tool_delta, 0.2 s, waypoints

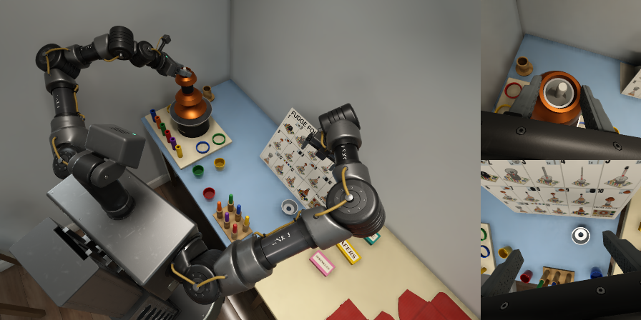R 305 779 534, -3 97 23, 77 17 -61, 110. L -203 754 939, 58 67 46, 62 0 -79, 52. Base. Camera 1867, 3 83 55, 100 -4 0

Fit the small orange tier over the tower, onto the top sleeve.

R500500500 L483499516500500500491 B500500500
